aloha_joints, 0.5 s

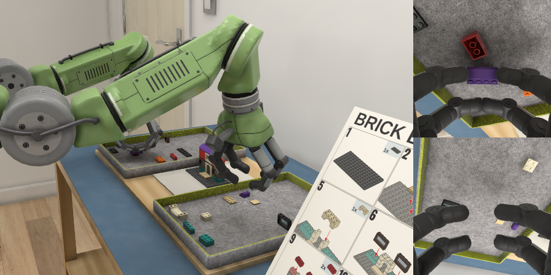R joints 9 -22 81 57 56 -131 -73, 524 -229 101, 22 11 -97, -43 90 0, 23, tips 18 -20 130, 18 20 130, -18 20 130, -18 -20 130. L joints 6 -24 77 53 76 -149 -143, 444 174 38, -11 -25 -96, 92 -39 0, 25, tips 19 20 131, 18 -21 131, -18 -5 130, -18 6 130. Torso joints 669. Base. Camera 113 -865 425, 43 85 -31, 89 -45 1
[0.104, -0.419, 1.347, 0.926, 1.332, -2.603, -2.489, 0.20, 0.019, 0.020, 0.131, 0.018, -0.021, 0.131, -0.018, -0.005, 0.130, -0.018, 0.006, 0.130, 0.151, -0.379, 1.412, 0.992, 0.977, -2.286, -1.279, 0.19, 0.018, -0.020, 0.130, 0.018, 0.020, 0.130, -0.018, 0.020, 0.130, -0.018, -0.020, 0.130, 0.669, 0.000, 0.000, 0.000]

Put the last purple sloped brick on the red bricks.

[0.104, -0.437, 1.425, 0.884, 1.375, -2.651, -2.443, 0.08, 0.019, 0.013, 0.127, 0.018, -0.010, 0.126, -0.018, 0.004, 0.125, -0.018, -0.002, 0.125, 0.151, -0.379, 1.412, 0.992, 0.977, -2.286, -1.279, 0.19, 0.018, -0.019, 0.131, 0.018, 0.020, 0.130, -0.018, 0.019, 0.131, -0.018, -0.019, 0.130, 0.669, 0.000, 0.000, 0.000]
